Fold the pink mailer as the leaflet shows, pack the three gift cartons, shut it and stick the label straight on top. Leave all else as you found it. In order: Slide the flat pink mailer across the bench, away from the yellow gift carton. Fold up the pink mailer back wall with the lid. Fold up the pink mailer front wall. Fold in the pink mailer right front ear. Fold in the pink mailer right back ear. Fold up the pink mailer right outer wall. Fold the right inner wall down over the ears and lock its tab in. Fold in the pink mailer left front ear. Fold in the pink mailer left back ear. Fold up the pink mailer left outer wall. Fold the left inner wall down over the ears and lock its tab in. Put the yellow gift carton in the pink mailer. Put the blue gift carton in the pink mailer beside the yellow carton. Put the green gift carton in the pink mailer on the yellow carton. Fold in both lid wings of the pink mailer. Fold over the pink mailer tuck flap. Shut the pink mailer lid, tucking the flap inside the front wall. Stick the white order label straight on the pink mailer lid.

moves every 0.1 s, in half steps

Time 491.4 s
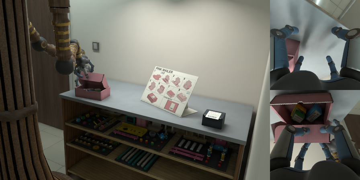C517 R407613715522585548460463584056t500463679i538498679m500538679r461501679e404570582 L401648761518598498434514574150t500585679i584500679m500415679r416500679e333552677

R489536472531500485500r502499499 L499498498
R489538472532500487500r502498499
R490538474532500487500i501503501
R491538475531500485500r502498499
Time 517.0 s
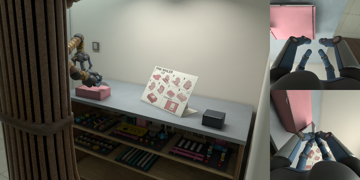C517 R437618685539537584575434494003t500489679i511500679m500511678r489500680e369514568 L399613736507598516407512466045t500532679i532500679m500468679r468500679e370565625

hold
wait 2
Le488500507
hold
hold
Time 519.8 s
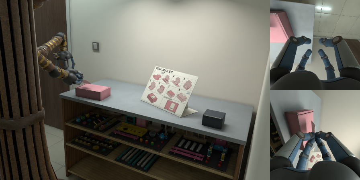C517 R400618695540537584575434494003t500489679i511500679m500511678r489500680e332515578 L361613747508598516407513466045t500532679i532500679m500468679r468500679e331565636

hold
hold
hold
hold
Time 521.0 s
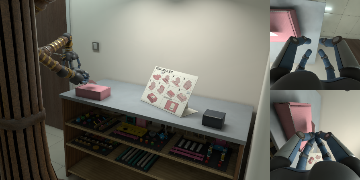C517 R413618700539538584575434495003t500489678i511500679m500512678r489500680e337522578 L376614742507598516407512466045t500532679i532500679m500468679r468500679e334565636

R566498525501496502500t499507496i489497494m498491495e541554495 L587496475
R560498521t499508495i488497493m498490494r510501494 L584496474
R536498512t499509495i487497492m498489494r511501494 L582498475
R511498503t499506497i491497495m498493496r508501496 L577500478500500500500
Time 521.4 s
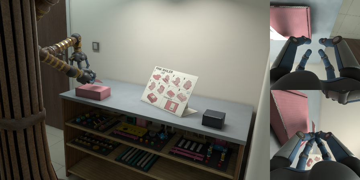C517 R423618704537538585576435496003t500489678i510500679m499511678r489500679e343529579 L395614737507599516407512465045t500532679i532500679m500468679r468500679e339564636

Rt499506497 L547498485
Rt499506497 L514496492
Rt499506497
hold
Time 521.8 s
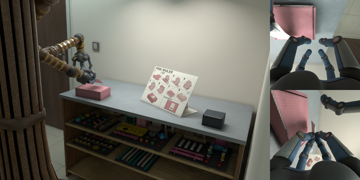C517 R423618704537538585576435496003t500489679i511500679m499512678r489500680e343529579 L399613736507598516407512465045t500532679i532500679m500468679r468500679e341564637

hold
hold
hold
R502498499
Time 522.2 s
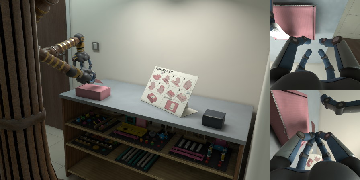C517 R423618704537538585576435496003t500489679i511500679m499512678r489500680e343529579 L399613736507599516407512465045t500532679i532500679m500468679r468500679e341564637

L499498498
hold
hold
hold
R499508503 L533504486498500501500
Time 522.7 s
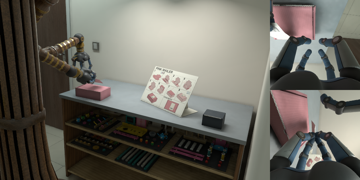C517 R423618704537538585576435496003t500489679i511500679m499512678r489500680e343529580 L398613736507599516407512465045t500532679i532500679m500468679r468500679e341564637

R497518506 L566510475495500503500
R500522504 L580512471495502503500
R500524500 L580512471494502501500
R499524494 L576512472494500501500
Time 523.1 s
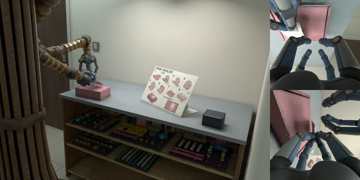C517 R422623705538538585576435496003t500489679i511500679m499512678r489500680e347533579 L414617731505599511407509465045t500532679i532500679m500468679r468500679e348561640

R495522491 L574510472494500501500
R496522489 L569516471492502502500
R497522490 L561522473492502502500
R497522490 L538532479493500504500
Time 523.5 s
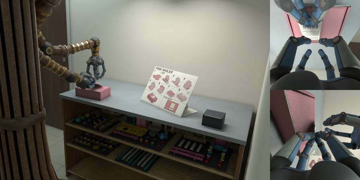C517 R421628704537537585576435496003t500489679i511500679m499512678r489500680e349536578 L429621725503600506406505465045t500532679i532500679m500468679r468500679e357556644

R499522489 L515540482493500504500
L503542485494502501500
R500502496 L498540488494500501500
L494534490
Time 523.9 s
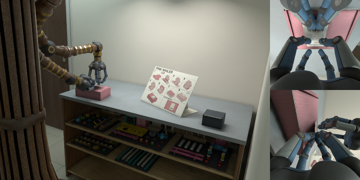C517 R421631703537538585576435496003t500489679i511500679m499512678r489500680e350537578 L431631722500600500406500465045t500532679i532500679m500468679r468500679e359555645

L496526489
L497522490
L499518494
Rt499507496i490497494r508501496 L499520494
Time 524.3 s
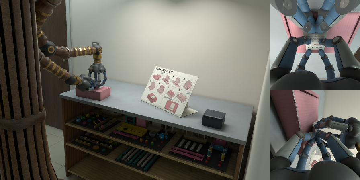C517 R421632703537538585576435496004t500489679i511500679m500512678r488499680e350537578 L430635721500600500406500465042t500530678i531500679m500468679r468500679e359555645

Rt499508495i489497493m498491494r509502495 L499524494
Rt499509495i487497492m498489494r510502494 Lt500504502i502500501
R500496500502500499500t499509495r511503494 Lt500505502i504500501
Rt499509495 Lt500506503
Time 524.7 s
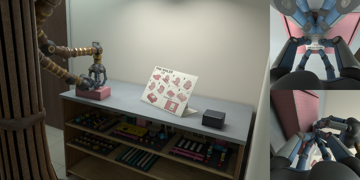C517 R421632703538538585575435496004t500489679i511500679m500512678r488499680e350537579 L430635721499600500406499465041t500529677i530500678m500468679r468500679e359554646

Rt499509494 Li505500502m500499500
Rt499507496i490497494m498492495r508502496 Lt500507503r499500500
Rt500502499i497499499m499497499r503501499 Lt500508504i505500503
Rt500499500i501500500m500501500r499500500 Li506500503
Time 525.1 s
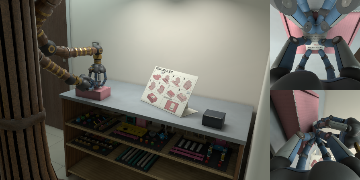C517 R421632703538538584575435495004t500488679i511500680m500512679r488499680e350537579 L430636721499600500406499465041t500529677i530500677m500468678r468500679e359554646

Rt500499500i501500500m500501500 Lt500509504
Rt500498499i502500499m500502499r498501499 Lt500509504i507500503r499499500
Rt500498499i502500499m499502499r497502499 Lt500509504i507499503m499498501
Rt500497499i503500499m499504499r496503499
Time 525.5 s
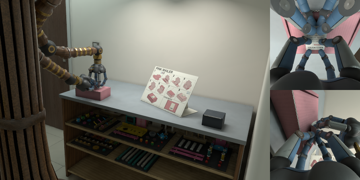C517 R422632703538538585575435495009t500485679i514500679m500514678r485496679e350537579 L430636721499600500406499465042t500530678i530501678m501469678r468501678e359554645

Rr496504500 Lt500510505i508498503m499497502
Rt500498500m500502500r496505501 Lr498498501
Rt500499500m500500501r498506501 L496518493i508498503
Lt500510504i507498503m498495502
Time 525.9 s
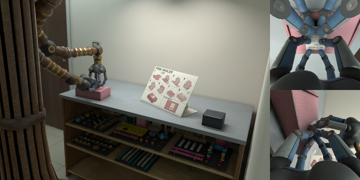C517 R422632703538537585575434495017t500481680i516500679m499517678r481499680e350537579 L431636721500600500406500465042t500531679i533501679m501470678r468500678e359555645

Rt500502499 Lr498499502
hold
Rt500504498r502502499 Lm498494502
Lt500509503i505498502
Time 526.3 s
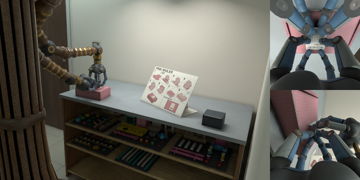C517 R421631703538537585575434495015t500482679i516500679m499516679r478501681e350537579 L430636721500600500406500465044t500533679i534500679m500469678r469500678e359555645

Rr505500498e498492513 Lm499495503r497499502
R501500497r506500498e494482526
Rt500501500r507499498e493476533 Li504498502m499495503
R501500497i501500500r502499499e496480530 Lt500507502
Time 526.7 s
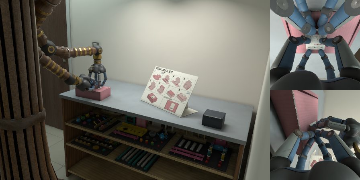C517 R421631703538537585575434495013t500484678i516500679m499516679r483501680e349533583 L430636721500600501406500465046t500534680i534500680m500469679r469500679e359555645

R499502494t500500501r500498500e499494507 Lm499494502
R497506490r499499500e501506490 Lt500506502i503499501r496499502
R497506486e499508487 Li502499501
R497502486t500499500 Lt500504502
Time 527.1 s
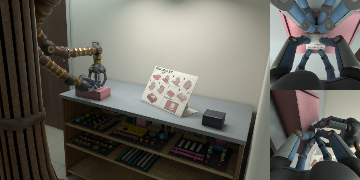C517 R420632701538537585575434495013t500484679i517500679m499516679r483500680e349533583 L430636721500600501406501465047t500535680i534499680m500468679r469500679e359555645

R494500485m501500500
R493496483r500500499 Lt500503501i501499500m499494502
R493492479 Lt500503501r495499502
R492490473 Lt500502501
